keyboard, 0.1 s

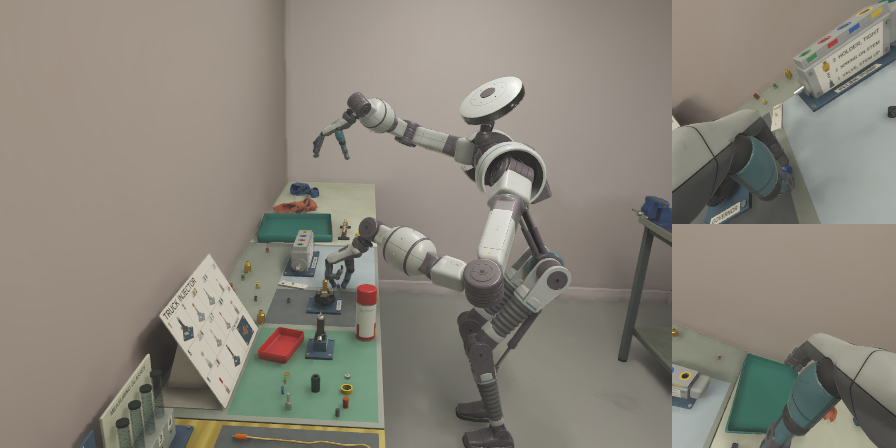R -14 426 2327, 0 100 0, -96 0 29, 119, tips 21 -14 152, 30 130 154, 6 130 155. L 22 807 1788, -2 100 0, 100 2 -6, 5, tips 22 -40 153, 24 -75 155, 8 -55 93. Base. Camera 834, 0 31 95, 100 -2 0

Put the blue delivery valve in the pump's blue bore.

L> x5 thumb 0 -2 0 index 1 2 0
